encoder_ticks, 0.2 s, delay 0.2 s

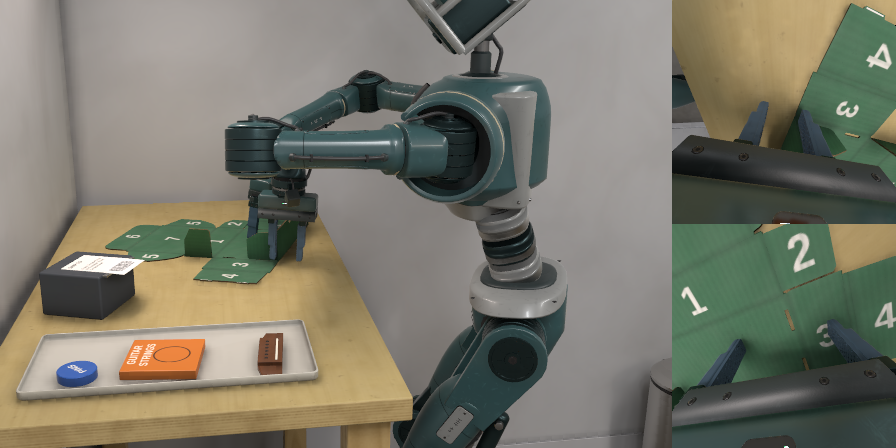R joints 94 27 -105 94 -96 73 -110, 501 -91 16, 16 0 -99, -2 -100 0, 109. L joints 93 33 -102 118 -95 81 7, 375 98 23, 5 3 -100, 98 20 5, 41. Torso joints 398. Base. Camera -158 1500 512, 28 -92 -27, -96 -29 0
3121,2353,851,3118,960,2880,792,109,3108,2427,890,3389,967,2973,2124,41,398,0,0,2048

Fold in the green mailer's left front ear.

3103,2342,841,3107,957,2870,794,110,3105,2368,901,3349,978,2976,2121,7,397,0,0,2048
